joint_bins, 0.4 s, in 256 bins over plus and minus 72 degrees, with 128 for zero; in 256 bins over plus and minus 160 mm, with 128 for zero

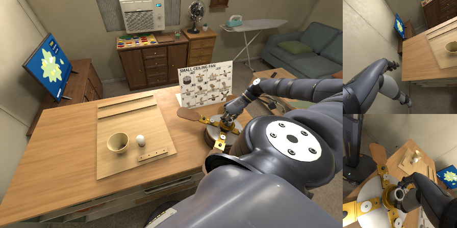R joints 87 108 -120 87 -46 66 67, 237 -562 187, -1 -1 -100, 34 94 -1, 30, tips 14 23 124, 24 67 126, 7 68 125, -11 42 56, -22 42 51. L joints 58 94 -28 138 87 -83 46, 379 332 483, 0 0 -100, -100 0 0, 96, tips 15 12 123, 21 -106 124, 4 -106 125, -13 -107 122, -28 -104 102. Torso joints 910. Base. Head -40 50. Camera 109 -48 759, 49 -41 -77, -64 -77 0

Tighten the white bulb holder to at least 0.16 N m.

117 147 130 154 127 71 187 39 128 127 128 128 128 128 128 128 128 128 128 128 128 128 128 138 127 117 128 127 128 128 255 128 128 128 128 128 128 128 128 128 128 128 128 128 128 128 130 128 128 128 128 128
